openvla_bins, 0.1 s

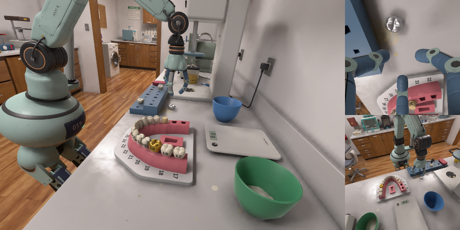R 7 -104 723, -6 90 43, 66 36 -66, 43, tips 0 -29 146, 25 14 147, -26 15 147. Base. Camera 326, 7 -90 -43

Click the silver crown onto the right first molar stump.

129 132 141 126 153 140 77 128 128 128 128 128 128 128 128 128 128 128 128
